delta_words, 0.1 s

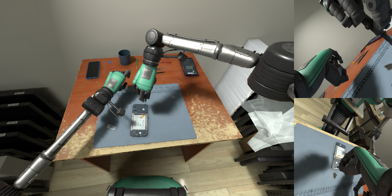R 0 412 323, -6 99 10, -33 7 -94, 0, tips 13 38 125, 21 48 122, 4 54 123, -9 33 67, -19 34 62. L -97 434 443, 26 63 73, -38 76 -52, 10, tips 17 -29 107, 18 -65 108, 6 -43 74, -10 -40 66, -21 -40 60. Base. Head 0 44. Camera 1258, 0 80 60, 100 0 0

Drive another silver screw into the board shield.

R down 1 near 1 open 1t498508497i500499500m501495498r500500500l501500500 L close 1t500500500i500501500m500500500r500500499l500500500 B500500500 E500500
